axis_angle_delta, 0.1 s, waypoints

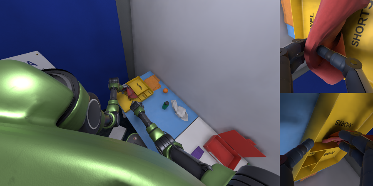R 427 225 92, 39 50 -77, -15 86 49, 44, tips 0 -31 145, 12 30 146, -12 30 146. L 526 393 127, 57 -31 -76, -67 36 -65, 3, tips 0 -8 140, 12 -28 146, -12 -29 146. Base. Camera 94 30 1001, 45 21 -87, 42 -91 0

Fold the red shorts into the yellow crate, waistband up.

right position: 0.1 0.1 0.0; rotation: 0.48 -0.08 -0.87 0.4; thumb: 0.0 0.0 0.0; index: 0.0 0.1 0.0; middle: 0.0 0.0 0.0
left position: 1.7 -1.5 2.0; rotation: 0.54 0.84 -0.05 0.8; gripper: 0.0; thumb: 0.0 -1.1 -0.7; index: 0.0 1.7 -0.5; middle: 0.0 1.5 -0.4
base: 0.0 0.0 0.0
